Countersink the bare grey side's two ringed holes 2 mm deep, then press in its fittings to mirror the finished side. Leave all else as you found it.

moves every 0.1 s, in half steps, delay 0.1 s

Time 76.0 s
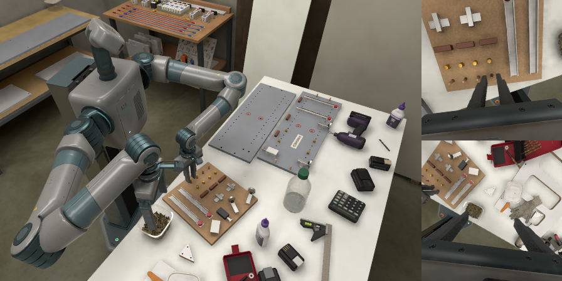C546 R453710374500600500486500401122e389679333 L470788461500600500429500429024e522701525

L501524502
hold
hold
L499500502
hold
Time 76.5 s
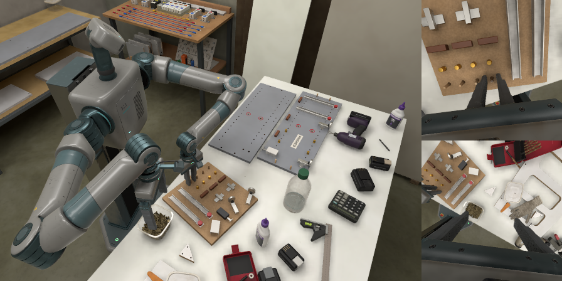C546 R453710374500600500486500401122e389679333 L470793461500600500429500429024e522704525

hold
L499498502502500499476
hold
hold
hold
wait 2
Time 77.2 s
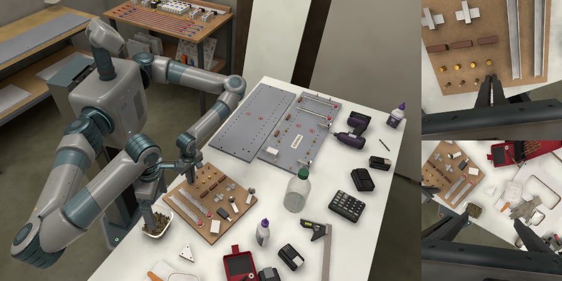C546 R453710374500600500486500401122e389679333 L470793461500600501429500429006e521704525

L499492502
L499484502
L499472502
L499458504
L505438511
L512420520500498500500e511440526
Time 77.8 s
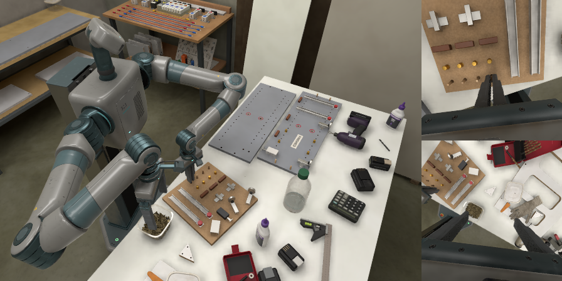C546 R453710374500600500486500401122e389679333 L470788461500600500429500429006e522702525

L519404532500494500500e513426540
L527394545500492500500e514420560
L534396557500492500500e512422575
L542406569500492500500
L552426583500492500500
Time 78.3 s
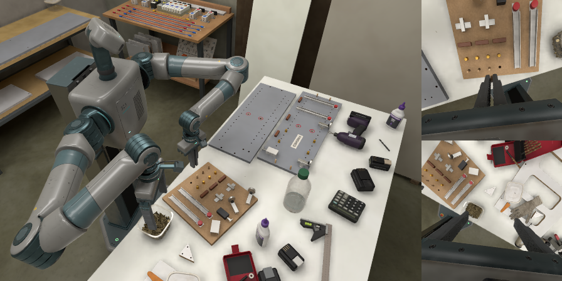C546 R453710374500600500486500401122e389679333 L477766470500600500433500426007e525684539

L559448594500490500500
L566470606502490499500
L570486614502490499500
L573498615502490499500
L572508613500490500500e473510646
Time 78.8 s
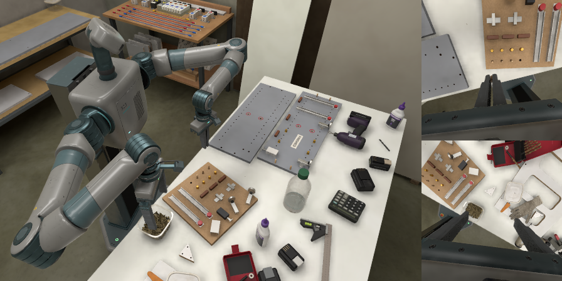C546 R454710374500600500486500401122e389679333 L489759490500600500438500422006e525679563

L566528606500492500500e469520631
L559548596502492499500
L551574581502492499500
L544594569501490498500
L536602557499492498500
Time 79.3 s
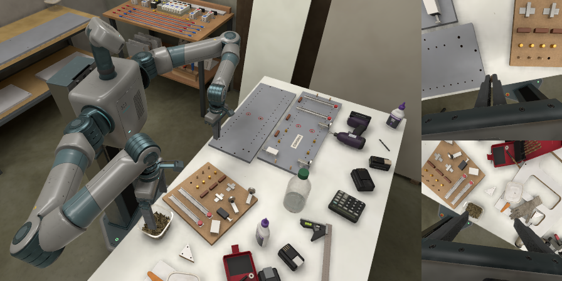C546 R453710374500600500486500401122e389678333 L503768510499600500443500418006e519684590

L528598548499492498500
L520580534
L513560524
L505534511
hold
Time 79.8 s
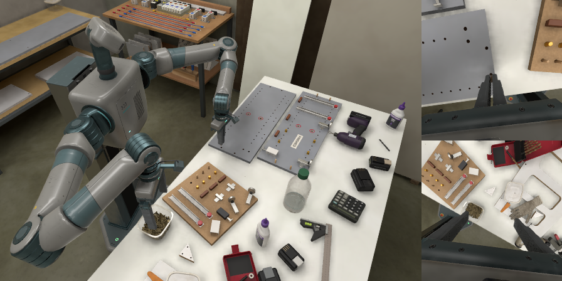C546 R454710374500600500486500401122e389678333 L508787518500600500446500416006e515697600

hold
L499500502500498500500
Le502494499
hold
hold
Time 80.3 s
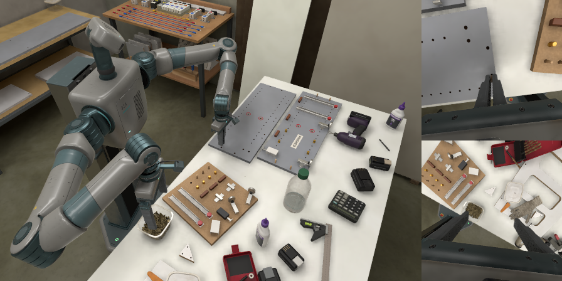C546 R453710374500600500486499401122e389678333 L508787518500600500447500415006e515697600

hold
L498498501
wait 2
L498504501
L498510501
L498514501
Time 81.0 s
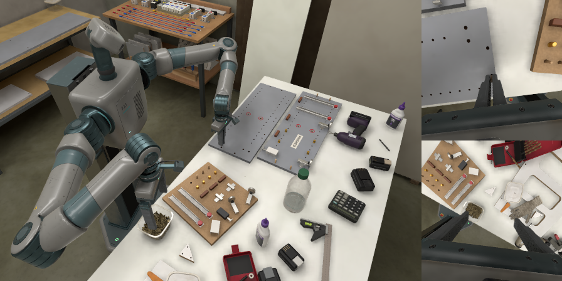C546 R454710374500600500486500401122e389679333 L508788518500600500447500415006e515697599

L499512502
L499510502
L499510502
L498510501
L498512501
